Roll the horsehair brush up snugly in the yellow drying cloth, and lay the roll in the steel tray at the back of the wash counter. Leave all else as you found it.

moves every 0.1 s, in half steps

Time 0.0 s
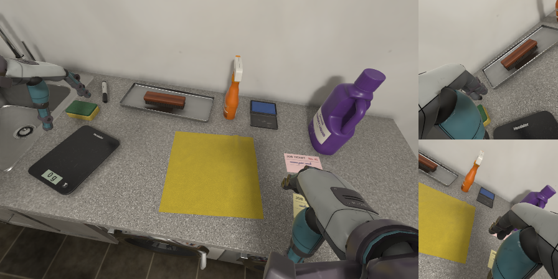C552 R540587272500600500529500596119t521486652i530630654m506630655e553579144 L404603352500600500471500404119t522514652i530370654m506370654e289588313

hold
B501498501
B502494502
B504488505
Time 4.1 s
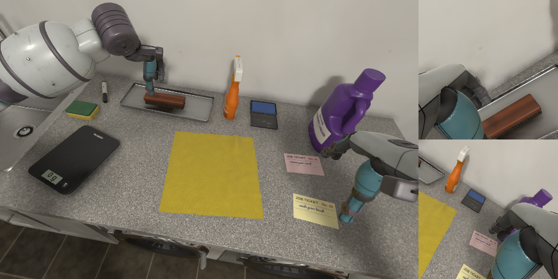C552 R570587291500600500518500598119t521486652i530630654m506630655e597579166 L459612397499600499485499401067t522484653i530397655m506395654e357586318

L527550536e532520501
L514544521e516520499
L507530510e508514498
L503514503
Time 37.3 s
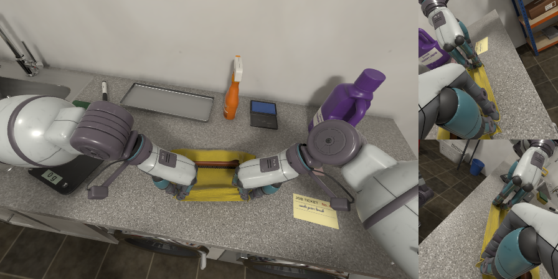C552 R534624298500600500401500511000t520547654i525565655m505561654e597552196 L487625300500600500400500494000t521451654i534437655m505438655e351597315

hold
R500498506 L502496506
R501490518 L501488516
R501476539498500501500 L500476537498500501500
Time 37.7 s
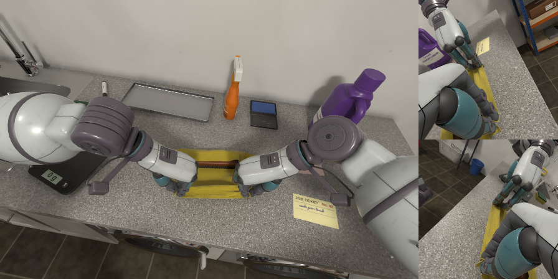C552 R534623301500600500401500511000t520547654i525565655m505561654e597552198 L487623303500600500400500494000t520451654i532437655m505438655e352597315

R501462562494500500500e487478562 L501464560496500499500
R502454579494500500500e480472581 L502454579494500500500
R500456587492500500500 L502454587492500500500
R501464591492500500500 L503466589490500501500
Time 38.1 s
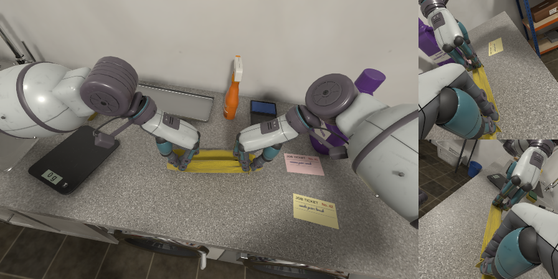C552 R534613317499600494401500511000t520547654i525565655m505560654e593546214 L488614319500600494400499494000t520451654i532437655m505438655e353592317

R501486591489500499500 L503484591490500501500e514488506
R503506589489500499500 L503504589489500499500e516496504
R502522580489500499500 L502522580487500499500
R501536568489500499500 L501536568489500499500
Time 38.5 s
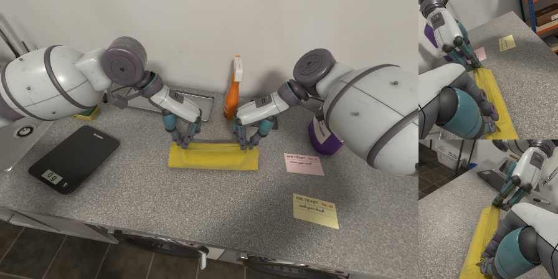C552 R535615335499599486401501511000t520547654i525565655m505561655e584543235 L488616336499599485400499494000t520451654i532437655m505438655e357591317

R502546556491500498500 L502546556492498500500
R502548541494500500500 L502548543494498502500
R502546529 L502546529496500501500
R503540518499500498500 L501538516
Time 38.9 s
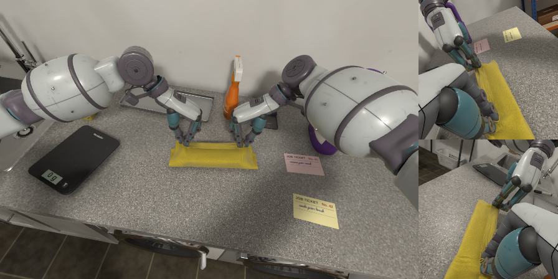C552 R535624343499598481401501511000t520547654i525565655m505561655e577547248 L488625344499598481400498494000t520451654i532437655m505438655e360596317

R500526508 L500524508
R499512504t504524491i503482493m501496497 L499512504t504480492i497511495m501504497
Rt502505497i503499499m500511500 L498504501t502504499i498489502m500483501
R504502499500500500500t501484499i503521501m500529503 L496502501t502529501i500461502m500457502
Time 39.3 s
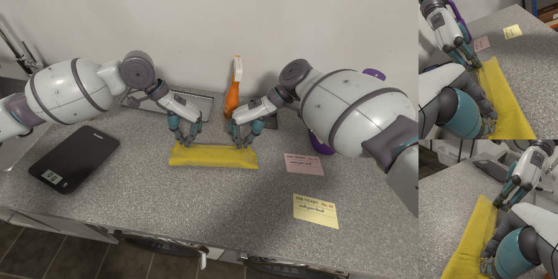C552 R535627344500598481401502511000t521547654i527566656m506563654e576548250 L488628345499598481400498494000t519451653i531435655m505435655e360598316

R506502500t501477500i502525500m500530501 L494502502t503539501i500459501m500457500
R507502504t500475500i502525499 L495502504t500537500i498467497m501473498
R506500507t500487500 L495502506t500520498i497476494m501489497
R507500508i500505499 L495500510t500508499i497483495
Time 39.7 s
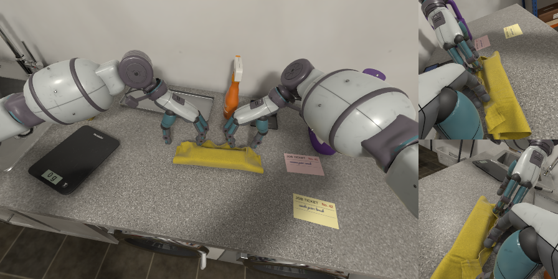C552 R537628345500598481401502511050t521522653i530593655m506592655e576548250 L487629346499598481400498494082t521493654i529388653m506392655e359598316

R505502511i500501500 L493500512i500496499
R507498517502500499500t500501500 L492496517502500499500i501505502
R512490521504500501500t500501500i500499500 L488490522504500499500i501507503e493486504
R516476518508502500500 L488476522508496500500
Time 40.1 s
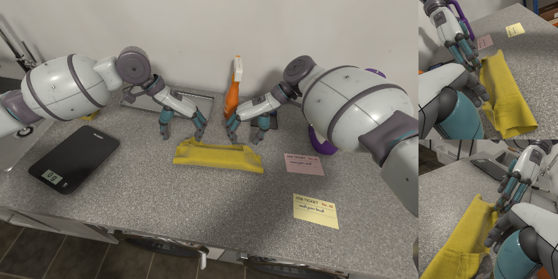C552 R539626349499599483401501511050t521523653i530593655m506593655e575549252 L485627350500599483400498494083t522494654i529389654m506391654e359597316

R519462509512502499500 L491462513515492500500
R528452488514506498500 L503458497515480502500t500499500
R539454462512514499500 L518470482511462503500
R550460442510522499500 L532484474509448502500
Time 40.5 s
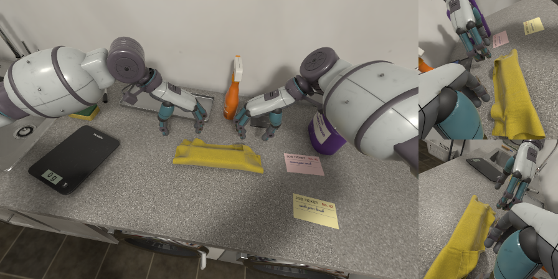C552 R545617345500600492402502518050t521523653i530593655m506593655e580545243 L486620350500600492404498473082t522493653i529390655m506391654e356591317

R559466429508526500500 L540494472507440502500
R561470422506526500500 L542500471505436503500
R562470420504528499500 L542500471505436503500e542482509
R562470420504528499500 L542500471505436503500e555482509
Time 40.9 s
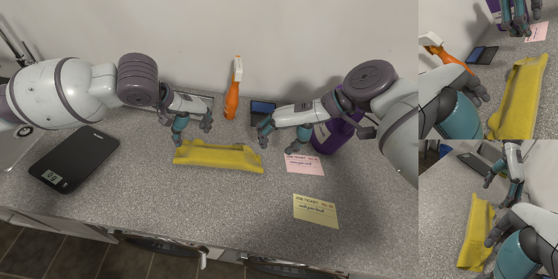C552 R558611329500600496408501538050t521523653i530593655m506593655e591544218 L495620344501600496426498433082t522493653i529390655m506391654e360588319

R561470422504528499500 L541500469505434503500
R559472423504526501500 L543504469505434503500
R558472427504526501500 L546504470506436505500
R549478440502522499500 L546510472504438505500e608494498
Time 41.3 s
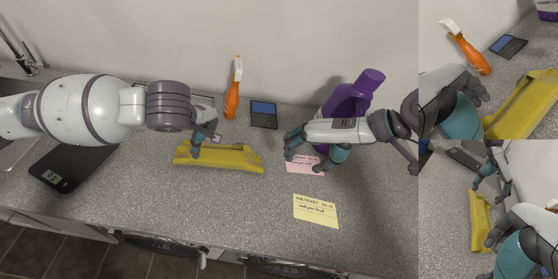C552 R569605315500600500415500553050t521523653i530593655m506593655e597550193 L503620339501600499459499409082t522493653i529390655m506391654e377587320

R532486460500514500500 L548516472501438504500e610490493
R517492479500508500500 L539518478501448502500e590476493
L527516486501464502500e562460497
L515508494501480502500e537460500
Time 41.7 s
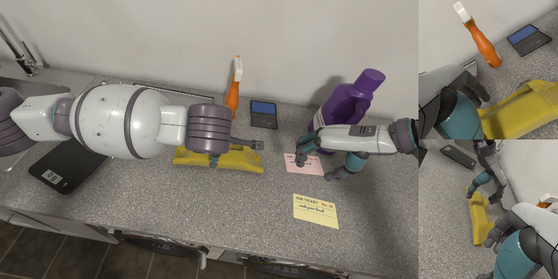C552 R574603309500600500420499560050t521523653i530593655m506593655e598553185 L511623334501600500497500400082t522493653i529390655m506391654e395583319

L505504496
hold
hold
L500500500
L502504499
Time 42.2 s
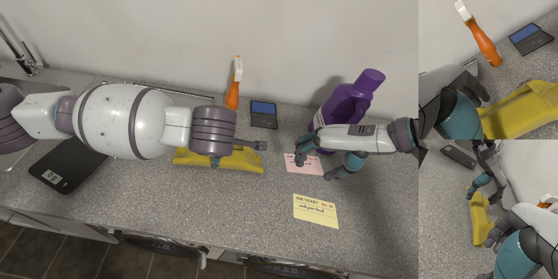C552 R573603309500600500420500559050t521523653i530593655m506593655e598553185 L512623334500600500499500400082t522493653i529390655m506391654e397580319

L504508501
L506520500
L507530502500502500500
L506538500t500498500i500502500m500503500
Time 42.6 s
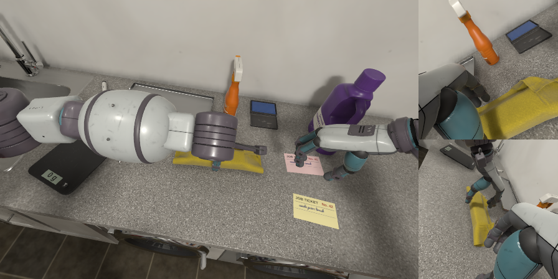C552 R573603309500600500420500559050t521523653i530593655m506593655e598553185 L513628334500600500498500400082t522493653i529390655m506391654e397583318

L502538501t500494500i500506500m500507500
L502534499t500491500i500509500m500510500
L500524500t500489500i501510500m500511500e498508499
L500514500t500490500i501510500m500511500
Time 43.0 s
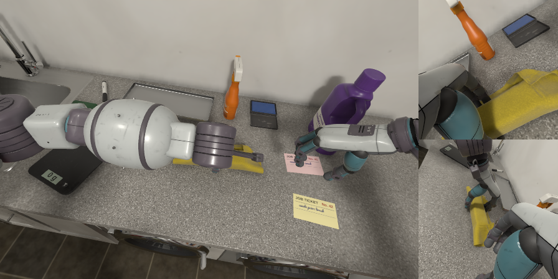C552 R573603309500600500420500559050t521523653i530593655m506593655e598553185 L513635334500600500498500400060t522483654i530401655m506403654e397586318

Lt500491500i500510500m500511500
Lt499491500i500511500m500511500
Lt499491500i500511500m500511500
L500496500t500490500i500506500m500502500
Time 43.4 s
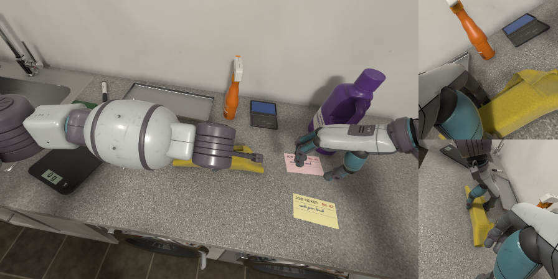C552 R573603309500600500420500559050t521523653i530593655m506593655e598553185 L513635334500600500498500400046t522478654i530412655m506411655e397586318

L500490500t500500499i500508499m500500499
L500478500t500492498i500507498m500505498
L500464500t501486497i500511497m500508498
L499454498t501478496i499513497m500508498
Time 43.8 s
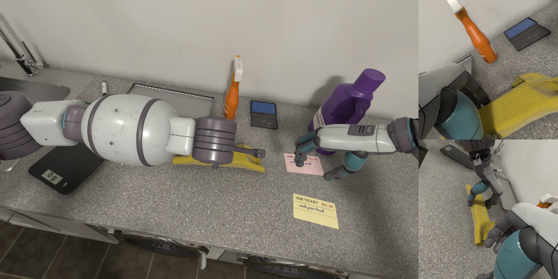C552 R573603309500600500420500559050t521523653i530593655m506593655e598553185 L513630334500600500498500400045t522479654i530414655m506413654e397584318

L499450498t501477496i499513497m500508498e501470504
L500456500e503470503
L500470500
L500484500
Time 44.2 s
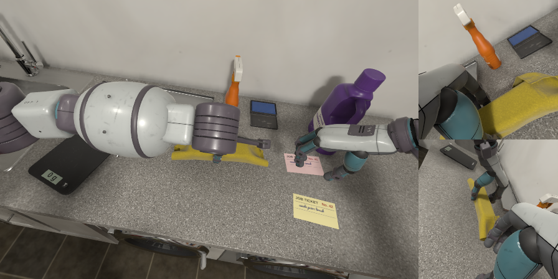C552 R573603309500600500420500559050t521523653i530593655m506593655e598553185 L513622334500600500498500400045t522479654i529414655m506413654e398579318

hold
hold
hold
hold
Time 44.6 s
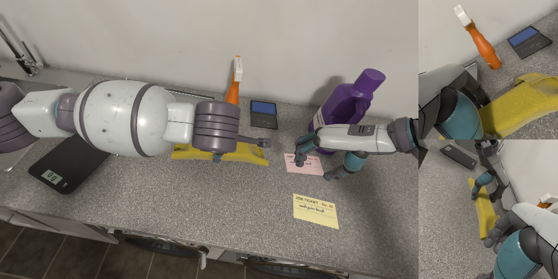C552 R573603309500600500420500559050t521523653i530593655m506593655e598553185 L513621334500600500498500400045t522479654i529414655m506413654e398579319

hold
hold
hold
hold
R498500501t500501500m500499500
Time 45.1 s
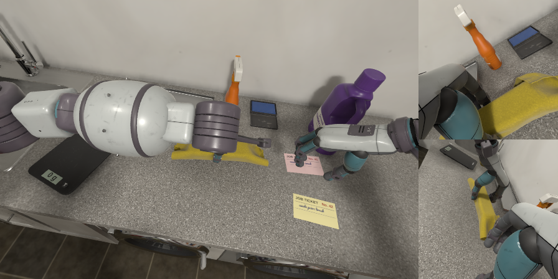C552 R573603309500600500420500559050t521523653i530593655m506593655e598553185 L513621334500600500498500400045t522479654i529414655m506413654e398579319

R490502503500498500500t500504500i500496500m500495500
R479506508500494500500t500508500i500493500m500492500
R461512516500488500500t500510500i500490500m500490500
R446518522500484500500t500511500i500490500m500494500
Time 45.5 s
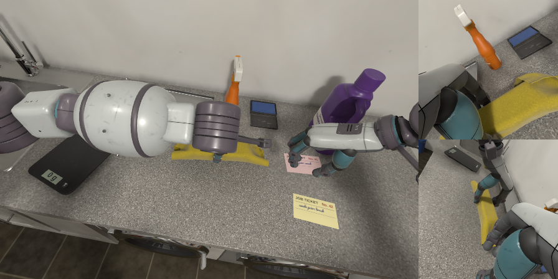C552 R567605311500600500416500554032t521532653i530584655m506583655e598552188 L513621334500600500498500400045t522479654i529414655m506413654e398579318

R436522525500482500500t500504500i500495500m500494500
R431522526500482500500t500504500i500495500
R433522528500484500500t500502499m500498499e492488552
R439522528500484500500t501510497i500493498m500496498e492492550
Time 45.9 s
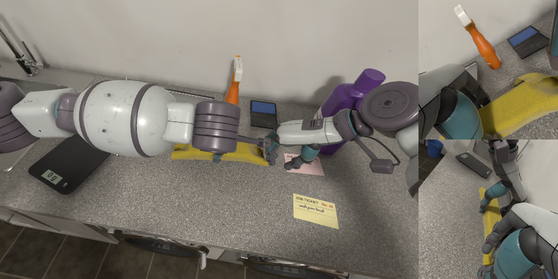C552 R553610317500600500410500543021t522537653i530578655m506579654e596548198 L513621334500600500498500400045t522479654i529414655m506413654e398579319

R451526533500490500500t500500499i500499500m500499500
R463528538500494500500t500504499i500497499m500498499
R474526541t500507498i500495498m500497499
R483522542t501511498i500493498m500496499
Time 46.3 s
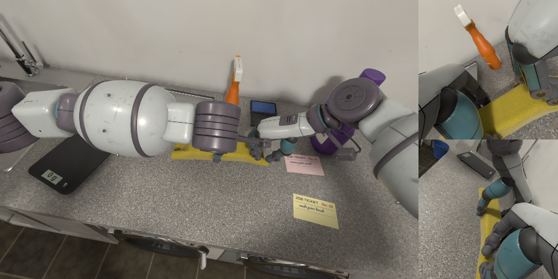C552 R546615325501600499408501540009t522545651i530572652m506575653e594546209 L513621334500600500498500400045t522479654i529414655m506413654e398579319

R492514546t501507499i500496499
R497508549502500501500t499491503i500507502m500504501
R500506550
R502506549
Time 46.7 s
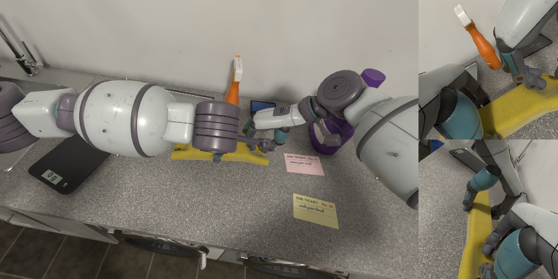C552 R546617335500600500408500540017t521540653i530577654m506578654e591545219 L513621334500600500498500400045t522479654i529414655m506413654e398579319

R502506549i500502501
R502506551
R506512548
R512514542
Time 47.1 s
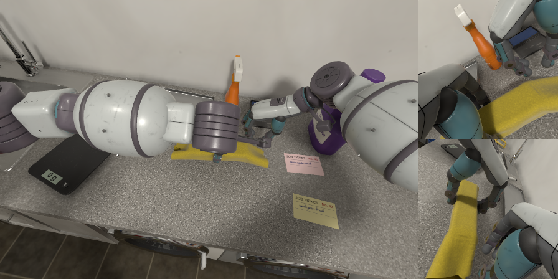C552 R546619346500600500408500540020t521538653i530578655m506579654e587544230 L513621334500600500498500400045t522479654i529414655m506413655e398579319

R524510533
R534504524
R541494513
R545490506
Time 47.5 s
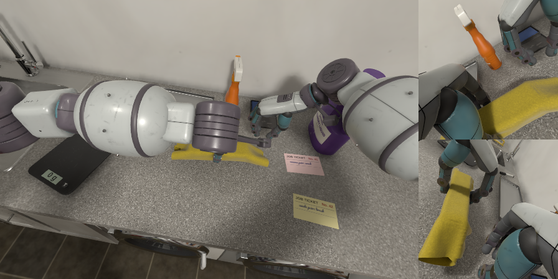C552 R554619350500600500408500540020t521538653i530578655m506579654e585546234 L513621334500600500498500400045t522479654i529414655m506413655e398579319

R538488502
R523492502
R511496501
hold
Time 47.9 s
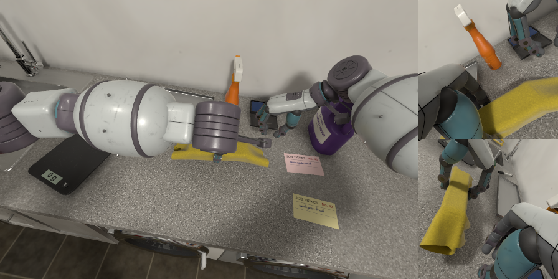C552 R558618351500600500408500540020t521538653i530578655m506579654e585546234 L513621334500600500498500400045t522479654i529414655m506413655e398579319

hold
hold
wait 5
R500492494t500497500i500503500m500502501 L488500508500502500500
R502484487t500494500i500506500m500506501 L475500520500504500500
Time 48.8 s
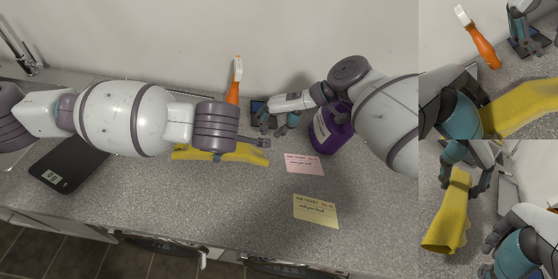C552 R558618350500600500408500540021t521537653i530579655m506579654e585546234 L512621335500600500497500400045t522479654i529414655m506413655e397579319

R505470474t500491500i500509500m500509500 L448498538500506500500
R506460463500502500500t500489500i500510500m500510500 L428498552500508500500e418496511
R508456450500506500500t500489500i500511500m500511500 L414500564500510500500e401494510
R511460437500508500500t500489500i500511500m500511500 L409500568500512500500e395496505
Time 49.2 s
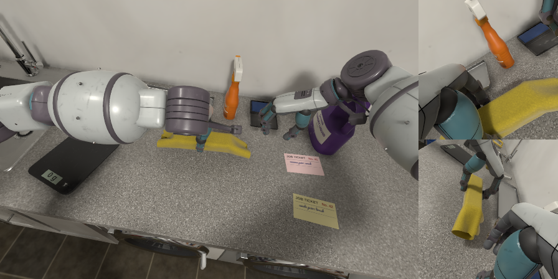C552 R560610343500600501409500541045t521525653i530591655m506591655e588543225 L499621345500600500491500400045t522479654i529414655m506413655e381579321

R516466427498512501500t500489500i500511500m500511500 L410500570500512500500e396500501
R518470420498514501500t500492500 L411500567500510500500e399500496
R522474417498516501500 L412502563500508500500e406502492
R520472419500516500500 L411504559500508500500e409502489
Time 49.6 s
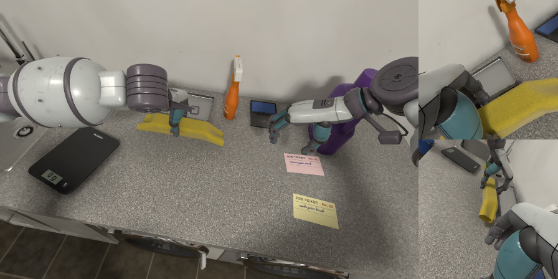C552 R563604328501600500413500549066t521515653i530601655m505601655e594544205 L482622358500600500484500401045t522479654i529414655m506413655e361579320

R519474422500514500500 L413510550500506500500e415506485
R517476429498512501500 L415516543e420508483
R512482447499510502500 L427518542e435508483
R508492464498506501500 L444522545e452508487
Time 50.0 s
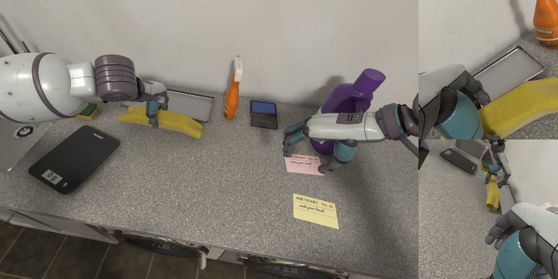C552 R567599311500600501419500558067t521514653i530602655m505602655e597550188 L462625369500600500481500402045t522479654i529414655m506413655e344580317

R504496486 L472516556e486504496
L496516566e511504503
L512510571e527502507
L516506570e536500508
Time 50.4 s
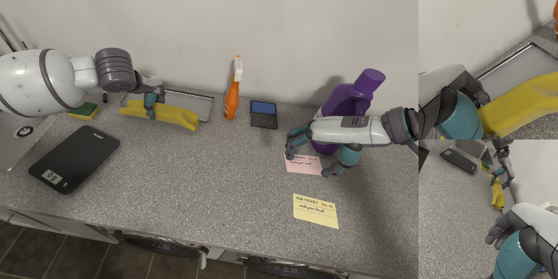C552 R567598310500600500419500559067t521514653i530602655m505602655e598551186 L459628382500600500481500402045t522479654i529414655m506413655e345581317

L516504568e533500507
R499498498 L513506567e538500508
L512512563e535502506
L512514557e533502505
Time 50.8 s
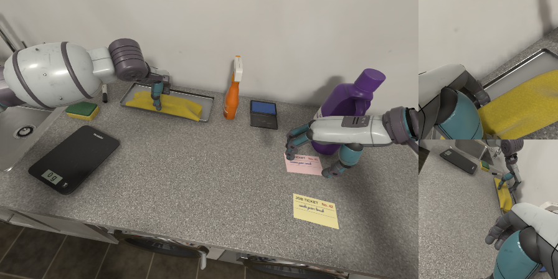C552 R567598309500600500419500559067t521514653i530602655m505602655e598551186 L461630395499600499481499402045t522479654i529414655m506413655e353581319

L511516547
L509514537t501478496i500513497
L507510525t500485498i500506499m500502499
L504506515t500497499i500494500m500492500
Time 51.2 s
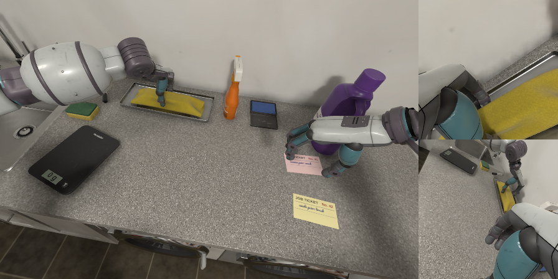C552 R567598310500600500419500559067t521514653i530602655m505602655e598551186 L464633405499600500481500402045t522479654i530413655m505412655e359582319

Lt500506500i500486500m500486500
Lt500509500i500485500m500486500
L500500500500502500500m500492500
Li500497500m500498500
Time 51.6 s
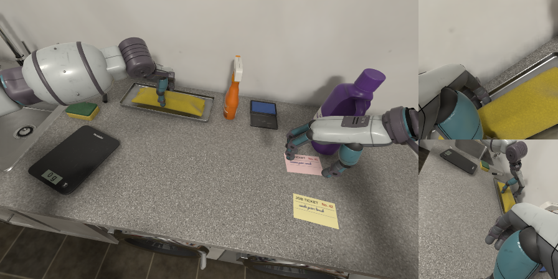C552 R567598309500600500419500559067t521514653i530602655m505602655e598551186 L464633406500600500481500402067t522485653i530398655m505397655e360582319

Lt500501500
hold
L500498500
L500492500
L500480500
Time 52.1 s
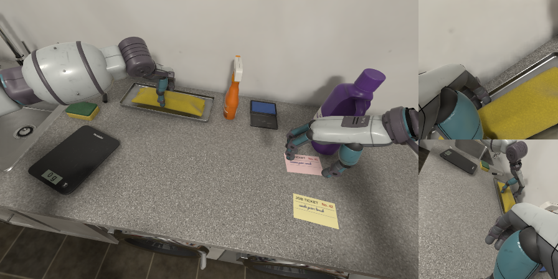C552 R567598310500600500419500559067t521514653i530602655m505602655e598551186 L464633406500600500480500402068t521487653i530398655m505398655e360582319

L499462498
L498448494
L496440478e486468502
L491438461e473466500
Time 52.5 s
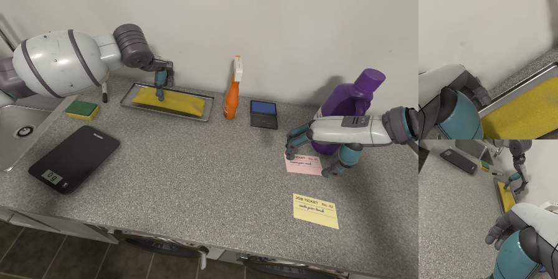C552 R567598310500600500419500559067t521514653i530602655m505602655e598551186 L464623404500600500480500402068t521487653i530398655m505398655e358578320

L487438441e459470495
R499500498500502500500 L485438425e457474494
L482440418e458474493
R500500500 L482440418e460474493
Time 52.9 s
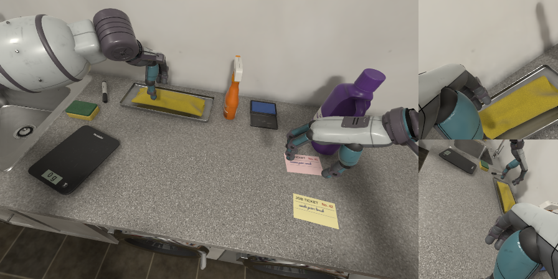C552 R567598309500600500420500560067t521514653i530602655m505602655e598551186 L460610389500600501480501402068t521487653i530398655m505398655e349572319

L484444421e467474493
L485450427e469476492
L490462445
L494476464
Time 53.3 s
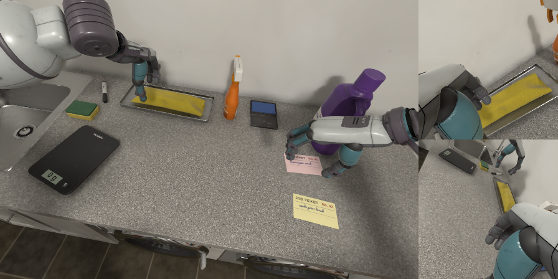C552 R567598309500600500420500560067t521514653i530602655m505602655e598551186 L457599375500600501480501402068t521487653i530398655m505398655e342567317

L497490484
hold
hold
hold
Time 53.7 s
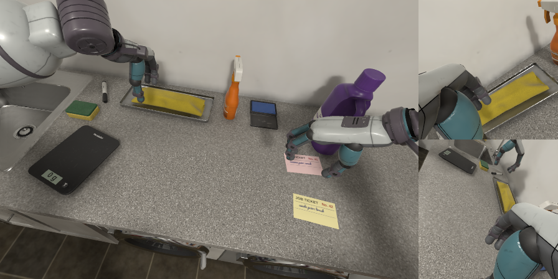C552 R567598310500600500420500560067t521514653i530602655m505602655e598551186 L457598373500600500480500402068t521487653i530398655m505398655e342566317

hold
hold
hold
hold
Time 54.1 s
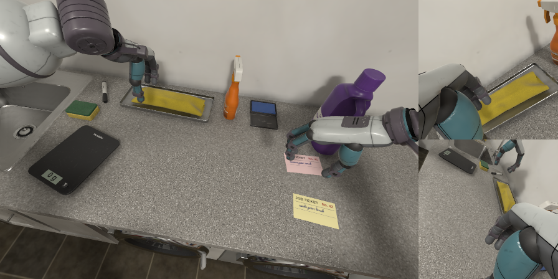C552 R567598309500600500420500560067t521514653i530602655m505602655e598551186 L457598373500600500480500402068t521487653i530398655m505398655e342566317

hold
hold
hold
